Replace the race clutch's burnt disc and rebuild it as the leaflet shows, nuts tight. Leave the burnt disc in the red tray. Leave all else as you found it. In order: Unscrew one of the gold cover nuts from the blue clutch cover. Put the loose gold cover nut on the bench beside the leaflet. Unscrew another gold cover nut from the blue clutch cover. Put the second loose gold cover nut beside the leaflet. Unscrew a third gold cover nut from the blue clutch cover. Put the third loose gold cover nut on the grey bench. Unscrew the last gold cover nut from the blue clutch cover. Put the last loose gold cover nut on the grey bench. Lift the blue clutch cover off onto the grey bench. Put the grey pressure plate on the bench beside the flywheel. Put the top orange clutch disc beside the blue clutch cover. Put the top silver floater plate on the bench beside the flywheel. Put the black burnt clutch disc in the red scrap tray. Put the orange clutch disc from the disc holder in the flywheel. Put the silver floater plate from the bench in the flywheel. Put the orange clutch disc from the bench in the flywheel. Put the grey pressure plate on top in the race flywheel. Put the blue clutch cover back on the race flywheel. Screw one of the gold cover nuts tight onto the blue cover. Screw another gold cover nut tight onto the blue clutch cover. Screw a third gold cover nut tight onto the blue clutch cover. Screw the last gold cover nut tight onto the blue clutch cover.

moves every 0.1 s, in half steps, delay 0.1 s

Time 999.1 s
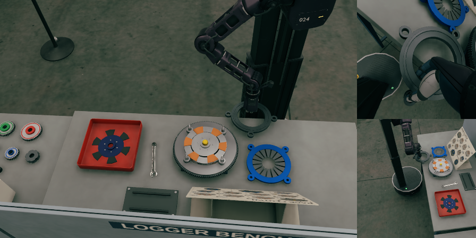C555 R564825493510584553490554416022t508503605i517539600m504537599r490539597l483532546e511738515

R500484496497500499500
R500482494497500497500
R501482491497500497500
R501482491497500497500
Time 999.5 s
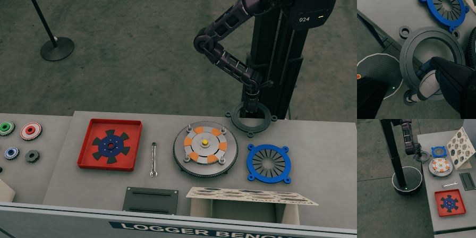C555 R564823493512583555491556417022t508504605i517539600m504537599r490539597l483532546e510737514

R501480491499500496500
R500474487
R501470485
R499464481
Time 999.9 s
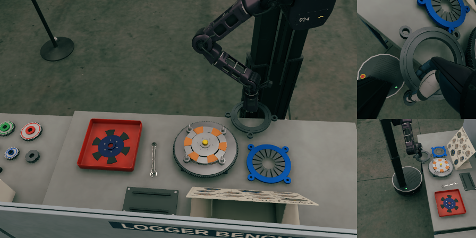C555 R564820491515581557493558419022t508503605i517539600m504537599r490539597l483532546e508735512

R499464479
R500462477
R500458472
R499456470
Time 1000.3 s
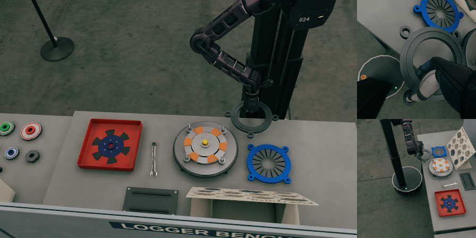C555 R563815488514581557493558419022t508503605i517539600m504537599r490539597l483532546e506733510

R498454467
R497450458
R497440446
R495436440
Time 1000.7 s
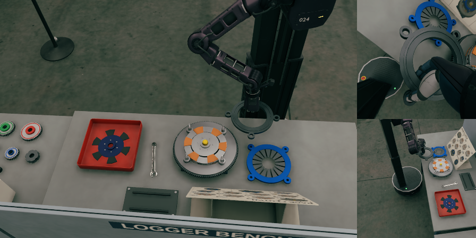C555 R563807481515581557493558419022t508503605i517539600m504537599r490539597l483532546e504729505

R491438437
R481452449493508503500
R472468466493518503500
R464482477493526503500
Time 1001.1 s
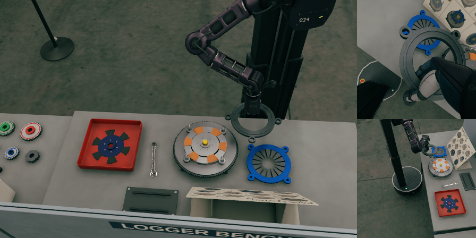C555 R560797470516581556490558419022t508503605i517539600m504537599r490539596l483532546e501724500

R459486483494530500500e478460500
R457488482492530501500e478458500
R457488482493530503500e480458499
R459488481493528503500e484460502
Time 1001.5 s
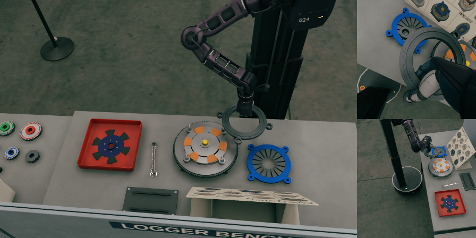C555 R553796467526581553478558422022t509503605i517539600m504537599r490539596l483532546e498719500

R459488481493528505500e487464499
R457488482493528505500e488464496
R457486482493530505500e487462499
R457486482493530505500e490464495
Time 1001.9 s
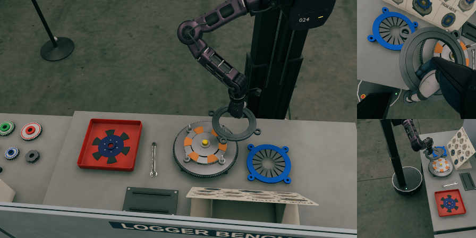C555 R546795464535581547463558428022t508503605i517539600m504537599r490539596l483532546e495713501

R458488479493528505500e492468495
R456490474494524507500e493474494
R454492468494518507500e496480491
R454494462496514506500e499490492
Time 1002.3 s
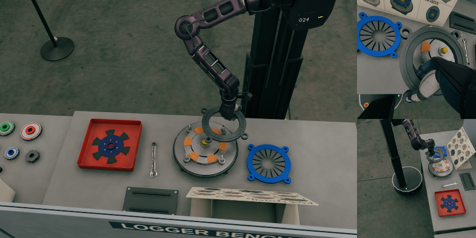C555 R536794459544581539449558436022t509503605i517539600m504537599r490539596l483532546e493706500

R455496459496512506500e502498489
R457496459496512506500e503502490
R457498461494512507500e504504488
R455496461494514507500e505508490
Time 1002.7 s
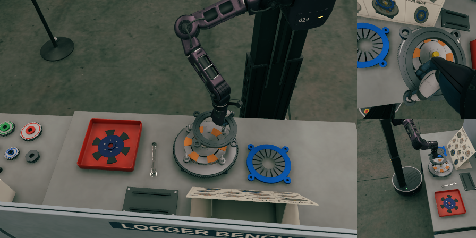C555 R529795452547581536445559441022t508503605i517539600m504537599r490539596l483532546e493707499

R455496461495514508500e506510487
R469494473e505508490
R486492486494504507500e502502493
Re500498496
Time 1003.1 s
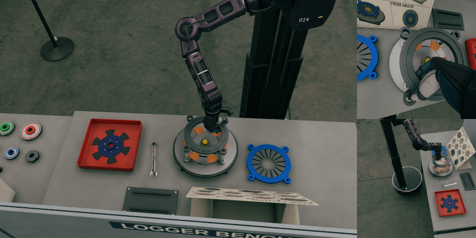C555 R521796445550581532440558445022t509503605i517539600m504537599r490539596l483532546e494709498

R501490502
hold
hold
R498500501
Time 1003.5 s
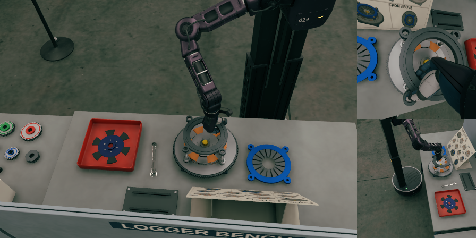C555 R521796445550581531440558445022t509503605i517539600m504537599r490539596l483532546e494709498

R498508501
R498514501496498506500
R500512500
R500504500
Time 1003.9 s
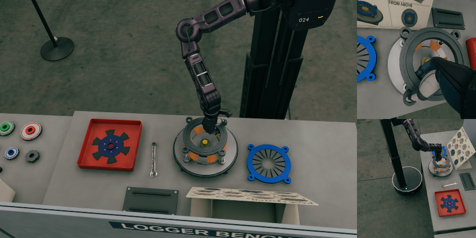C555 R520799445550581531440558445022t509503605i517539600m504537599r490539596l483532546e495712498

hold
R498492501
hold
hold
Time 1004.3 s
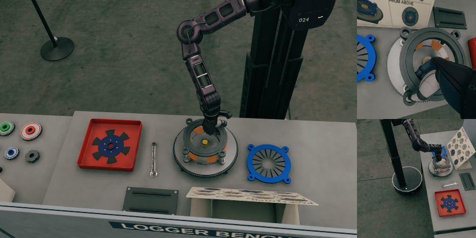C555 R520800445550581531441558444022t509503605i517539600m504537599r490539596l483532546e495713499

hold
hold
R499490503
R499490503498498507500
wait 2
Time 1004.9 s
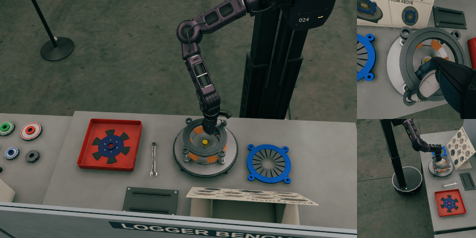C555 R520800445550581532441558444022t509503605i517539600m504537599r490539596l483532546e495712498

hold
R501494497
R501498497495500504500
R502502499
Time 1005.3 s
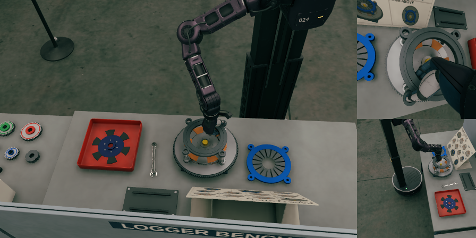C555 R520801445550581532441559444022t509503605i517539600m504537599r490539596l483532546e495713498

R502504499
R502504499
R500504500495500504500
R500504500
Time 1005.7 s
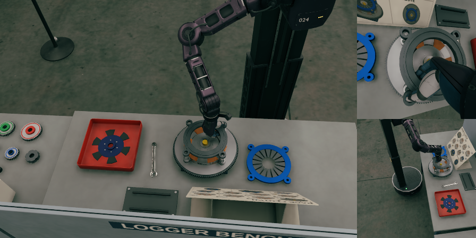C555 R520803445551580532442559444022t509503605i517539600m504537599r490539596l483532546e496715498

R500502500497500503500
R500498500
hold
hold
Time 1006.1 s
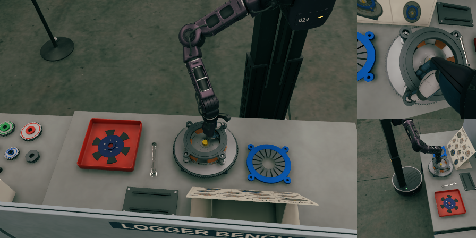C555 R521805445552579532443560444022t509503605i517539600m504537599r490539596l483532546e497717499

R497492499
R497494499498500505500
R497496499499500503500
R500496500501500502500
R500496500501500502500
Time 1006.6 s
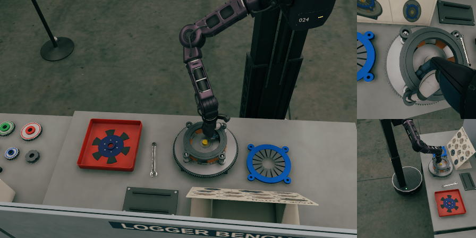C555 R520805445554577534444562445022t509503605i517539600m504537599r490539596l483532546e498718498

R500496500
R500496500499500503500
R500496500499500503500
R498496501499500503500
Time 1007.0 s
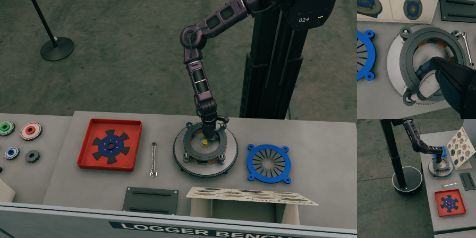C555 R521806445556575535446565447022t509503605i517539600m504537599r490539596l483532546e498719498

R497498499500500504500
R498498501500500504500
R498498501
R498496501498500505500
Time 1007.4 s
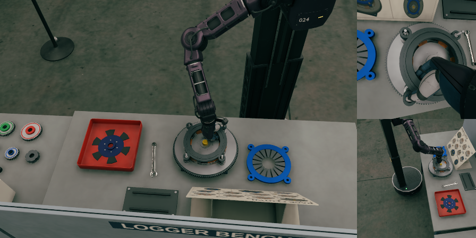C555 R520806445557573537447567448022t509503605i517539600m504537599r490538596l483532546e499720497

hold
hold
hold
Rt506488498i500494497m500500497r501501501
Rt512477494i499492496m500501496
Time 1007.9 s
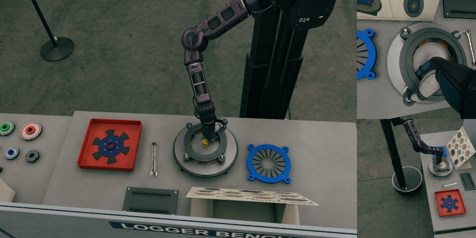C555 R520806445558573537447568449022t509503605i517539600m504537599r490538596l483532546e499720497

Rt518473491i498489494m499502497
Rt515475488i497487492m500499495
R505500502500500496500t501486491i496486490m500496496r500499499
Rt491494495i499485489m501492496r500498498
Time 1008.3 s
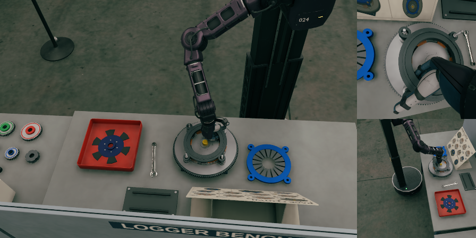C555 R520807445556574537446566448052t526474596i518537600m504540596r491539597l483532546e499720497

Rt489500500i501485489m501490498
Ri501488491m501490499r499500500
R503492503t496502502i501490493m502491499
Ri500492495m501496500
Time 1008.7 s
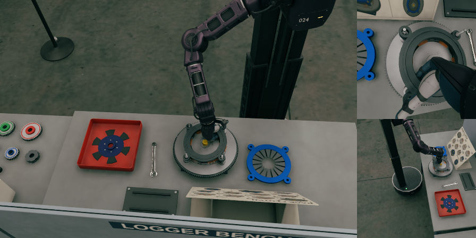C555 R520808445558573537448568449048t515472594i516533597m504533597r491538596l483532546e500721497

Ri500494496m500501500
Ri500496497m500506499
Ri500497498m499510501
Ri500496497m500510500
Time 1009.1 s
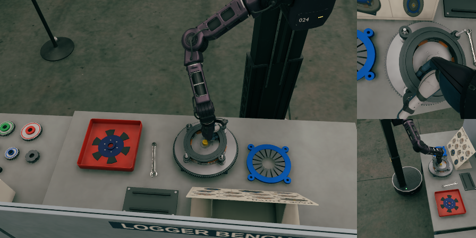C555 R520807445558573537448568448051t514473595i517537599m504537599r490539596l483532546e500721497

R501500502m502508499r501499500
R500508500i499492494m501499498r502498499
R499514498499500503500i499490493m500493499r502496498
R499514498498500507500i498489492m500490499r501495497
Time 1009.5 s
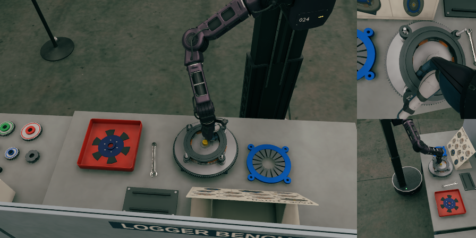C555 R520808445558573537448568448053t514473595i517537599m505540596r491539597l483532546e500722497

R501512502495500515500i497490493m501490499r500498498
R501508504489500521500i498492495m501493500r499501500
R503502507484500525500i500496499m500499502r499506503
R505500509481502529500i500501502m499506503r498510505
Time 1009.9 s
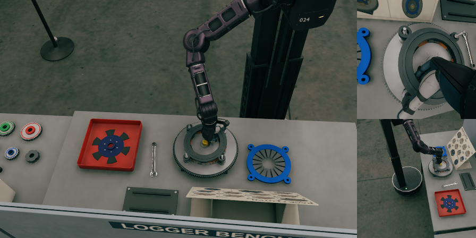C555 R519810444549581533441559445044t514473595i516531596m505529596r491534593l483532546e500721498

R505498507481502529500i500506504m499510501r496514507e493494511
R501500504482500530500i499508503m500510501r494515506
R497502499483500530500i502506502m501510501r494513506
R494504496483500528500i502502499m502510500r496510504
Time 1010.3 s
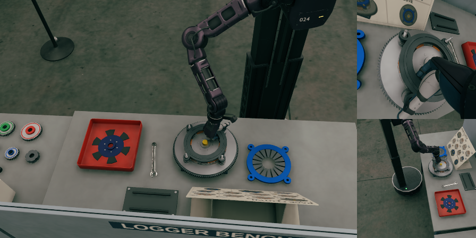C555 R520810444532592522431539439052t514473595i516540601m504537598r489541597l483532546e499721500

R491504493485500523500i502496496r500506504
R491504493487498518500i500491494m500504499r502502503
R493504494492498512500i497487492m499497501r503497502
R495502491495500508500t500501500i496487492m499490500r502495500
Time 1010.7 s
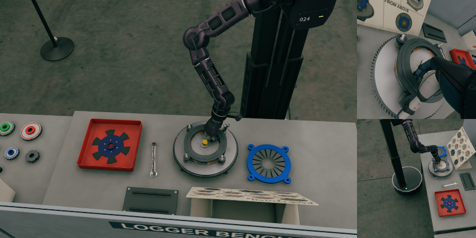C555 R518810443518597513427523436055t515473595i520539599m505543596r490541598l483532546e500724502

R495500493496500506500t505501500i495488493r501494499
R499496498495500504500t506501500i497489494m501490499r500497497
R501490502t505500500i500493497m500498500r500500497
R501484502t495501500i500499501m500503501r500503499
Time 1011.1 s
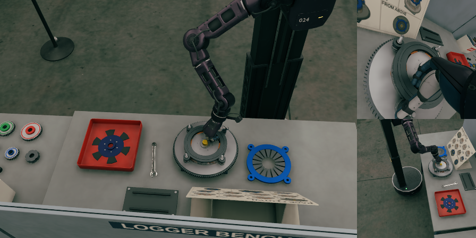C555 R516810441514598510426517435044t521474595i516530596m505531596r491534596l483532546e501724502

R502464499t489501500i500506504m499505501r499504501
R502436499t488501500i499512506m500504501
R501438497i500510504
R500466500i501503501m500501500
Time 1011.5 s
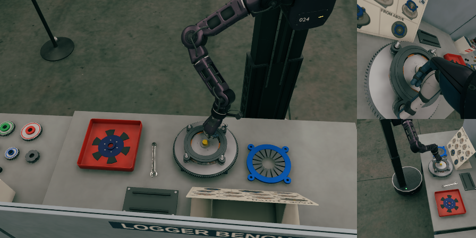C555 R516801441514599510426517435049t510475595i516537600m504536597r490538596l483532546e497717501

Ri501498498m500501500
hold
hold
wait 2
R504500499
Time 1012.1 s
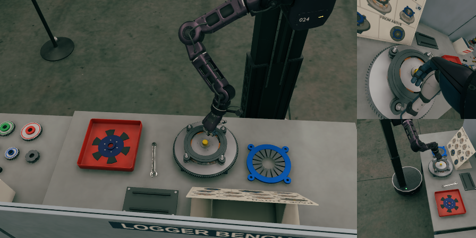C555 R515799441514598510426517435049t509475595i517537599m504537597r490538596l483532546e496716501

hold
R502500499
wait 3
Rt499501500
Rt497503501i501509505m500505502r500501501
Rt500506504i501526509m499518508r499511506l501497507
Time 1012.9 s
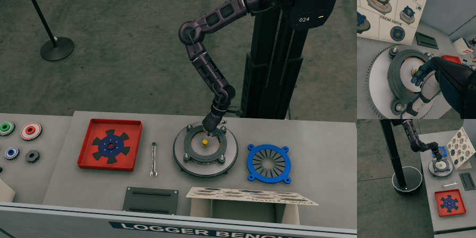C555 R515799441514598510426517435050t508476595i517538600m504538598r490538596l483532546e496716501

Rt503510507i501544507m499532510r499526509l500500528
Rt506511507i500542500m499540506r498543506l496524544
Rt505509505i499528496m500536500r500540501l493556533
Rm500522498l493552515
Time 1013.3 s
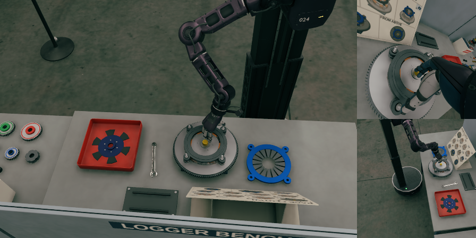C555 R515799441514598510426517435081t512487602i518583606m503579607r488578605l480552590e496716501

Ri500506498m500511498r501512497l497531498
Rl500511496
R509498501500496500500t500505502i500495501m500496500r500497499l500501500
R529494502497484499500i500495500
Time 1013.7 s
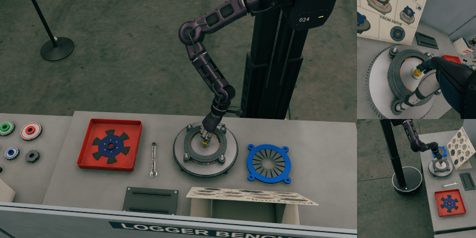C555 R516799441514598510426517435081t513489603i518587605m503589605r489590602l477584588e496716501

R547488506494470500500i500497500m500495500r500495500
R558484506494464500500t499504501i500501499m500496500r500496500
R560484507494462500500t499503500i500503498
R560484505494464500500
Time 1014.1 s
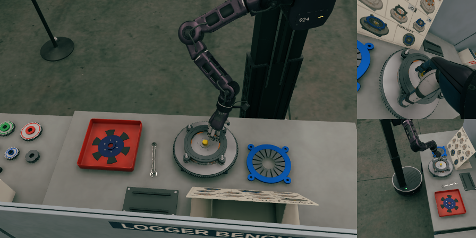C555 R524797442512599509439515422074t513495605i517579607m503583605r489583602l477582589e496716502

R558486506494464500500t500506501m500498500
R558484506494464500500t500499500i501507498m500499500
R558484506494462500500t500499500i501504498
R560484507492462501500t500498499
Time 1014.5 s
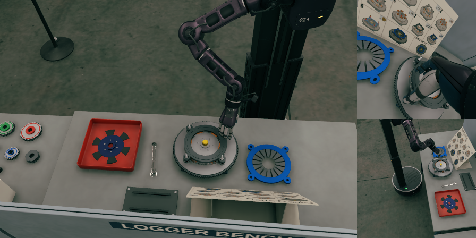C555 R536794443509599508463510408071t512497605i518581607m503581605r489582602l477582589e496716502

R560486505494464500500i500502499e502500493
R560490505494464500500
R561498498494468500500i500503498
R576520491496480500500t500504501i500505499m500499500
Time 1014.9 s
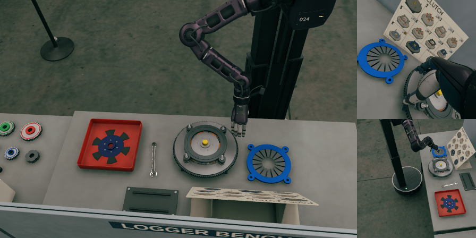C555 R547792444507600505486506401071t512497604i517579607m503581605r489582602l477582589e497718501

R589540481t501517501i500499500m500496500
R598556476t500499500i500503498m500501500
R599562473500504500500t500496499
R598562472i500505499
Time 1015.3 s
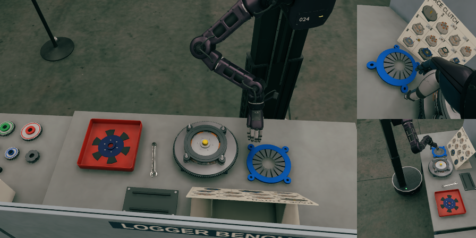C555 R562800440507600504489505401064t513504606i517580606m503580605r489582602l477582589e507732500

R587554476i500501500m500501500
R556532485
Rt500499500
hold
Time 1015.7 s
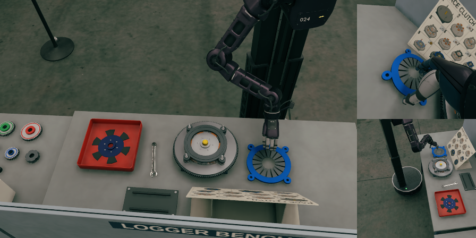C555 R576809436507600504488505401072t513498604i517582606m503582605r489582602l477582589e523746497

hold
hold
hold
R502524493e505502492
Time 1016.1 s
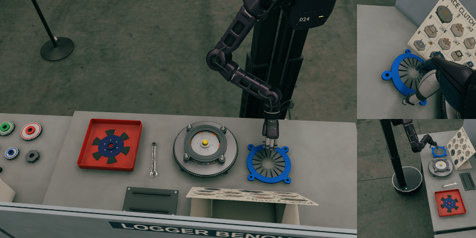C555 R576809436507600504488505401073t512497604i517582606m503582605r489582602l477582589e523746497

R499548485
R497564480
R497560482
R500546489
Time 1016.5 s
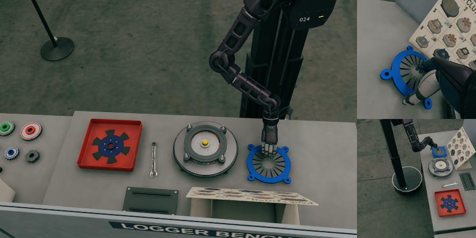C555 R575819433507600504488505401073t512497604i517582606m503582605r489582602l477582589e527748495

R500528496
R500518500500500500500
R501516502
R503516501
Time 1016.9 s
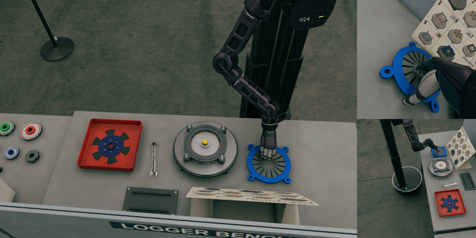C555 R575824432508600504488505401073t512497604i517582606m503582605r489582602l477582589e529750495

R502516499
R502510499
hold
hold
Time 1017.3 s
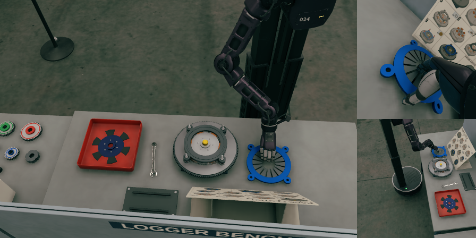C555 R575826432508600504488505401072t512497604i517582606m503581605r489582602l477582589e530750495

Rt500505500i500496500m500495500r500495500l500496502
hold
Rt500505500m500495500r500495500l500496502
Rt500505500i500503500m500495500r500501500l500496502
Rt500501500m500494501r500501500l500495501
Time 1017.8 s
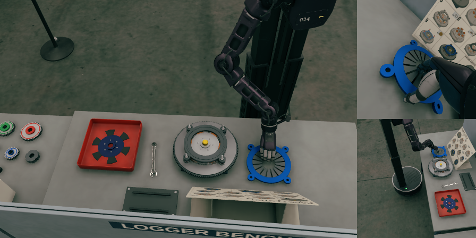C555 R575826432507600504488505401065t513501604i517579606m503579605r490579602l476578591e530750495

hold
Rt500499500m500495501l500495500
Ri500501500m500495500l500495500
Rl500495500
Rt500501500m501500500l500496500
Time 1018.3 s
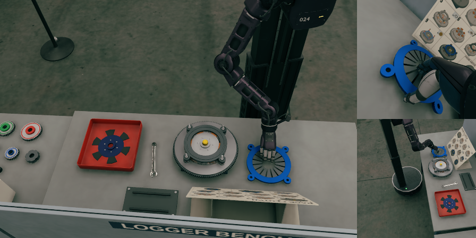C555 R575826432507600504488505401065t513501604i517584606m503574605r490580602l477569592e530750495

Rt501520500i500490502m500495500r500497500l500507500
Rt502539494i500479502m500490499r500494501
Rt504551485i499472500m500485498r500492501l501506500
Rm500483497r500491501
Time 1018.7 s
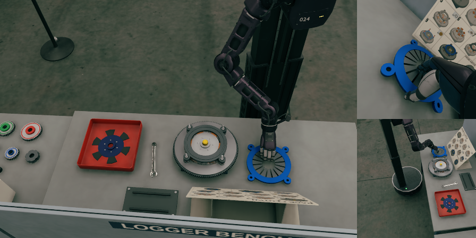C555 R575826432507600504488505401058t513506605i517579607m503574605r490580602l476575592e530750496

Rt503548483i501474498m500482496l500499500
Rl500499500
R501502502m501482497
hold
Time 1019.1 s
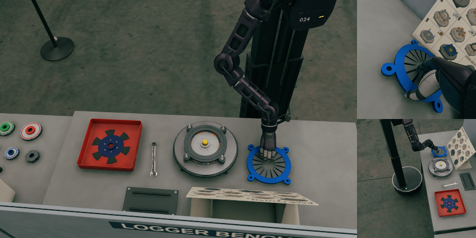C555 R575826432507600504488505401056t514507605i516578606m503574605r490579602l477574592e530750495

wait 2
R503500501
R503498501
R501494502
R501492502t501547483r499492500
R503488501
R504486499
